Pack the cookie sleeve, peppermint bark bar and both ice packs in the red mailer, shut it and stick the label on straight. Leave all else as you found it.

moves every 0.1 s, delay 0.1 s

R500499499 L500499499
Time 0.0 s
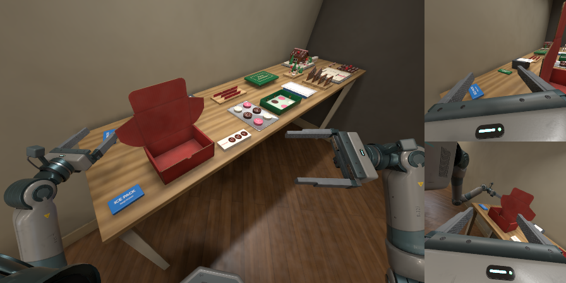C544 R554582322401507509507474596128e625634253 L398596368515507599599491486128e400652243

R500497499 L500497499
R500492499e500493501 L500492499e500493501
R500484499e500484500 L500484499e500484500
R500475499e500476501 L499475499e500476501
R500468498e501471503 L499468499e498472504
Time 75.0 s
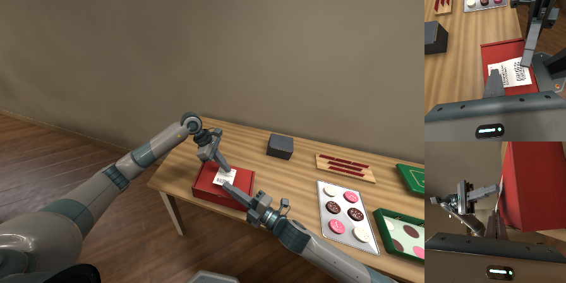C544 R512638333428509569493598480000e629634236 L519642352554582482468500405000e414618326

L499501499500500500500
hold
hold
R501499498
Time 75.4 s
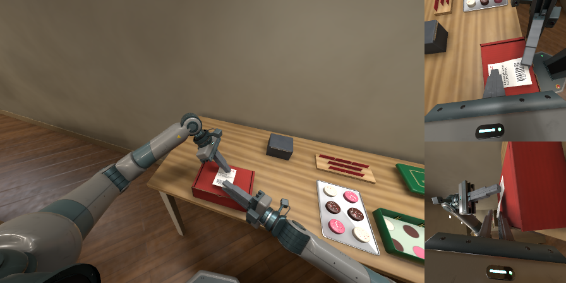C544 R512638333429509570493598480016e628635235 L519643353554582482468500405000e414619325

R505498494
R510496489
R518495482
R524494477501499499500
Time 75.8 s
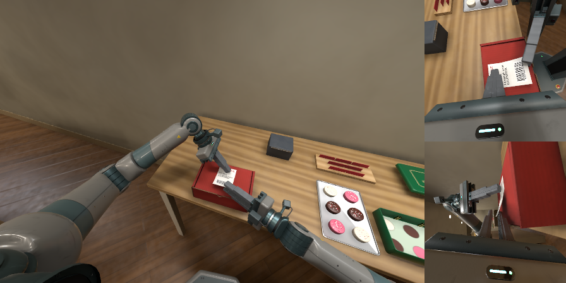C544 R514638332429509570493598480016e629634234 L519643352554582481468500405000e414619325

R529491474502498497500
R532488473503496494500 L499499499
R537481472505493489500 L498494495e502501500
R541476472507490484500 L497489490
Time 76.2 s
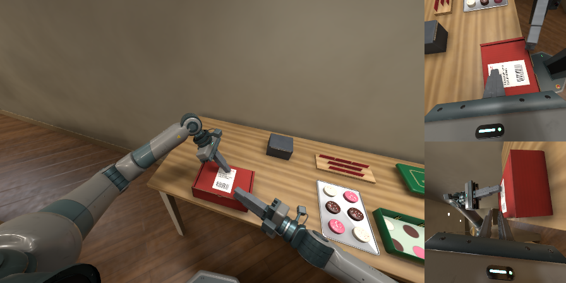C544 R524635324428511568497598482016e638627226 L519643353554582482468500405000e414619325

R545472472509488480500 L494488481
R546471472510488479500 L491492474
R540474475509489482500 L491498476
R533478479507491485500 L493501482
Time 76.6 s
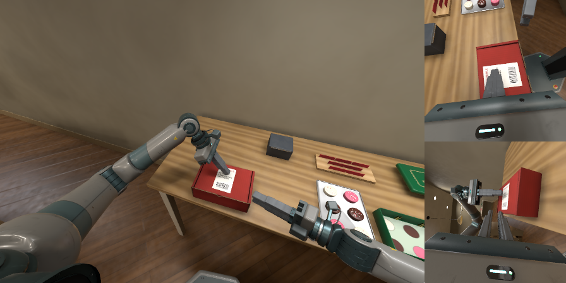C544 R538626314423521560520598492016e656600226 L517640347554582482468500405000e412619324

R527482483506492488500 L496504489
R523485487505493489540 L497505493
R518488489504494492540 L498506497
R514490490503496493540 L498505498
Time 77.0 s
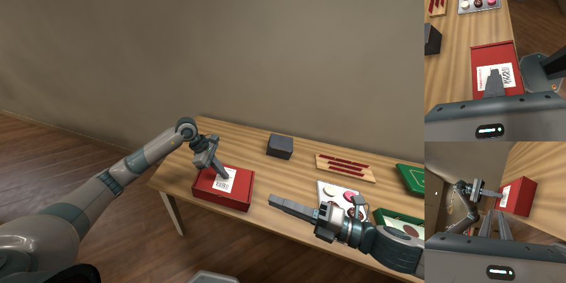C544 R547620309421528555534594501016e664577224 L516641343554582482468500405000e409621322

R511492491502497495540 L498505499
R508494494502498496540 L499504499
R504497496501499498540 L499502499
R501499498501499499534 L498495495
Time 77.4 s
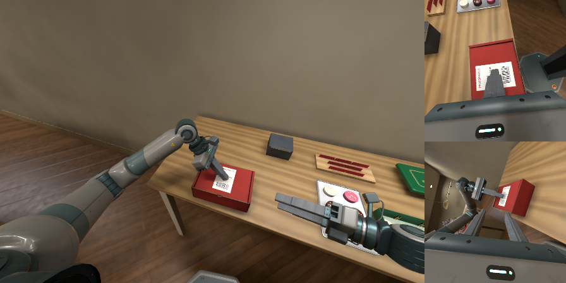C544 R551618307421531553540592505061e666567222 L516643343554582481468500405000e409621321

L496488491
R499500499500500500500 L493487481
L490491473
L490499473
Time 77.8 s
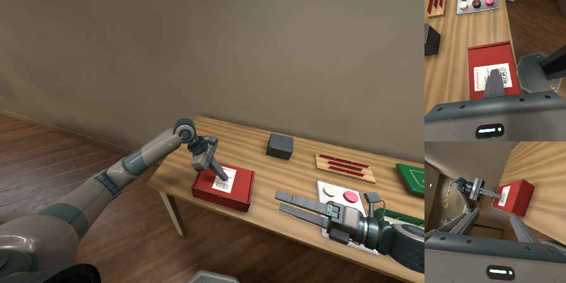C544 R551618307421531553540592505090e666566221 L514640340554582482468500405000e408621321

L493505480
L496509489
L498511495
hold
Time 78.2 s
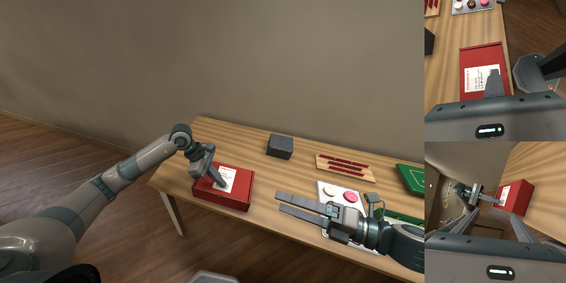C544 R551618307421531553540592505090e666566222 L512642334554582482468500405000e404622318

L499504499
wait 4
R498499499
hold
R497499499
R498500499
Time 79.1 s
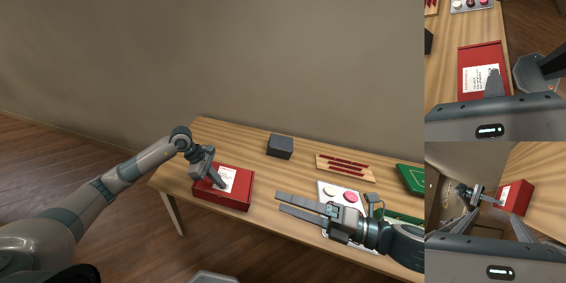C544 R551618307421531553540592505090e666566222 L512644334554582482468500405000e404623317

hold
hold
hold
L498490500
L494479501500500500540
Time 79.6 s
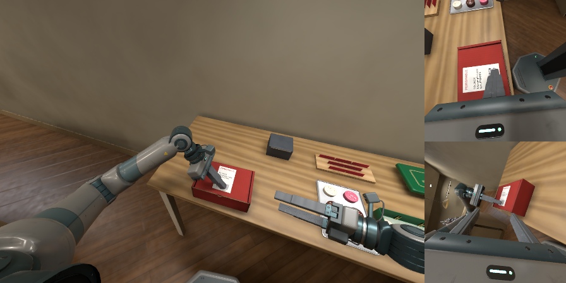C544 R551618307421531553540592505090e666566222 L512644334554582482468500405000e404623317

L483467504500500500540
L470463507500500500540
L457466510500500500540
L448471512500500500540
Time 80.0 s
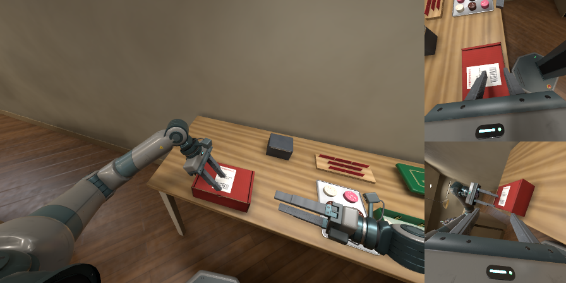C544 R551618307421531553540592505090e666566222 L508636335554582482468500405049e401619320

L444475513500501500512
L443476514
L444477514
L447478513
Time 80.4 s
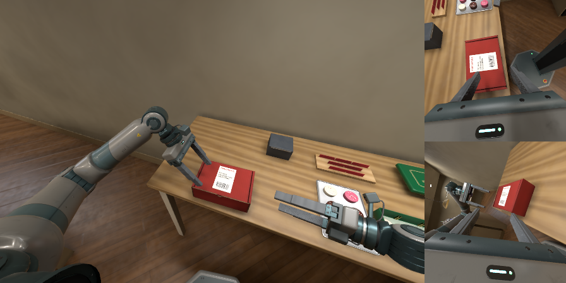C544 R551618307421531553540592505090e666566222 L492627339554582481467500405090e388611318

L456482510
L466486507
L480492504
L490496502
